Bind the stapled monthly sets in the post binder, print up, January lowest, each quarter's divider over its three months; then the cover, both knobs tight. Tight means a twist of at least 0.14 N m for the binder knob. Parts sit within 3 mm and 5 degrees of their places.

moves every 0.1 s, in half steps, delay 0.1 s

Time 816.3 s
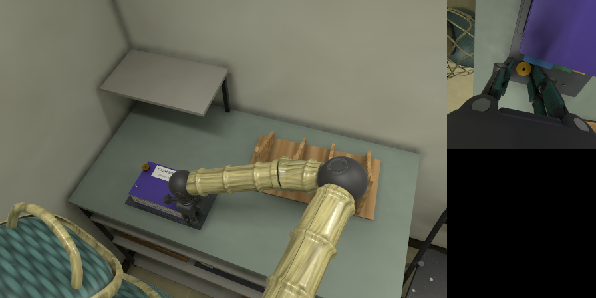C554 R444794392500600500538500592038e553694363

hold
hold
hold
hold
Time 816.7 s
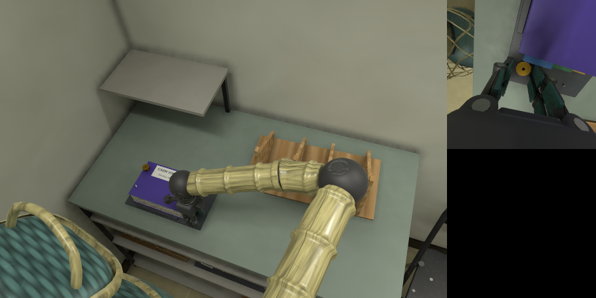C554 R444794392500600500538500592038e554695363

R500498500500498500462
hold
R500500498500500500500
hold
hold
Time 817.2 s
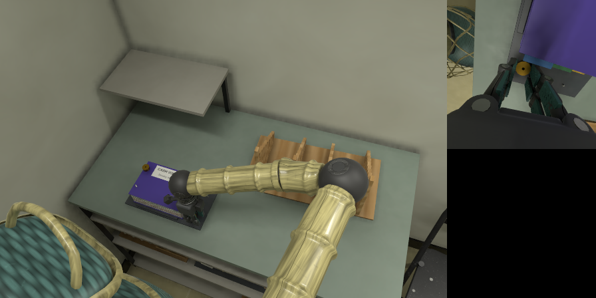C554 R444793392500600500538500593027e554695362

hold
R502474500
R506442499e513466492
R504410499e514448489
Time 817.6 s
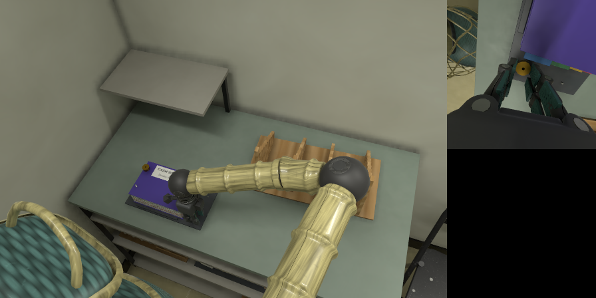C554 R445787392500600500538500593027e555691362

R496394501e510440490
R472398515e481446507
R442416530e454456524
R412448544e419476545
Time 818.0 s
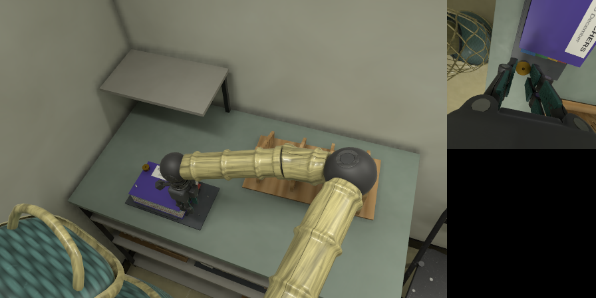C554 R437765396500600500538500593027e552679363

R393478551e402496552
R388490556e393506551
R394494555e394512545
R403492550e405506535
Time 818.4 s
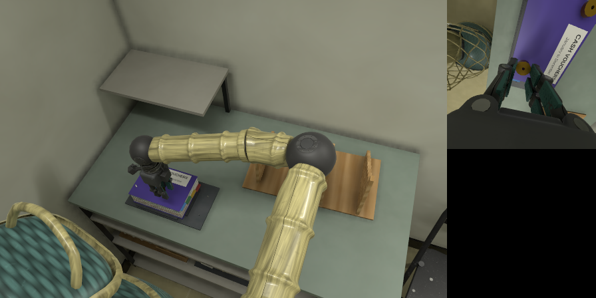C554 R413762408500600499538501593027e529680374

R410494544e411504528
R423496538e421508522
R435494534e436504515
R448496527e449506511
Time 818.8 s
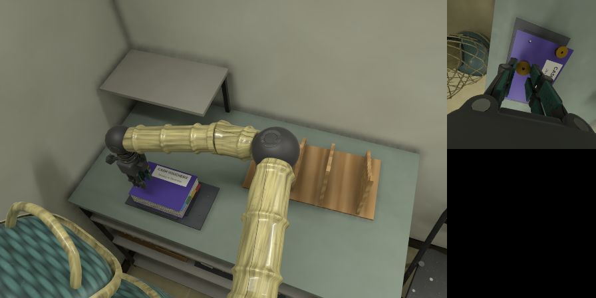C554 R398761416500600499538501593027e511681380

R459496521e461502507
R472498515e470502505
R481498509e482504503
hold
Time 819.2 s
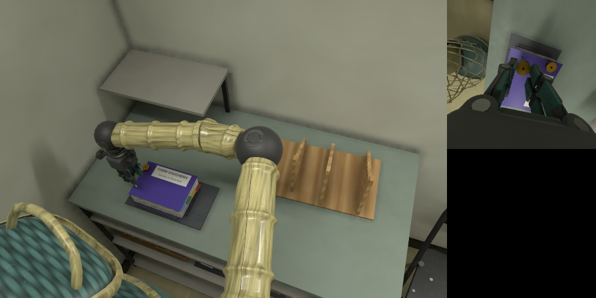C554 R391761419500600500538500593027e504682381

hold
hold
R500500500
hold
hold
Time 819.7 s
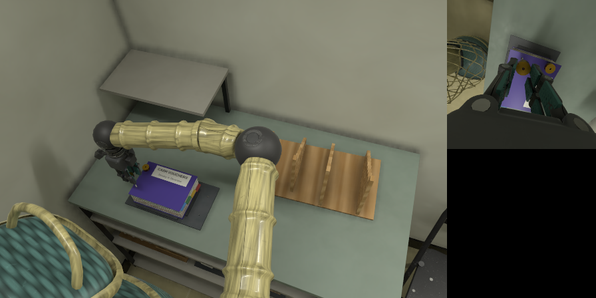C554 R391761419500600500538500593027e504682381

hold
R500516500
R500534498
R500542498e496524503
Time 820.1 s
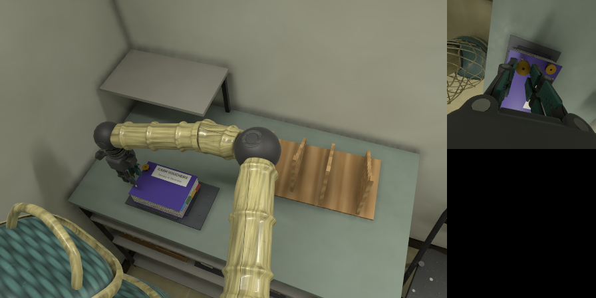C554 R391765419500600500538500593027e503683381

R500538498e496526503
R500532498e500516500
R500524498e500510500
R500512500e502506500
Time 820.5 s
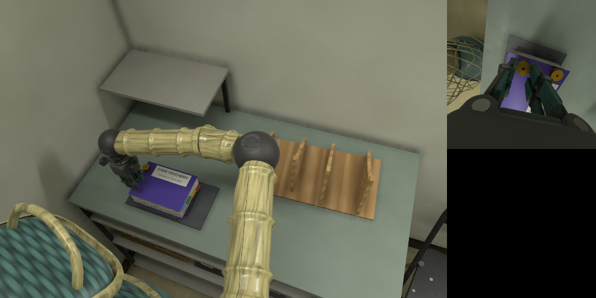C554 R391772419500600500538500593027e503688381

Re502500500
R500502498
hold
hold
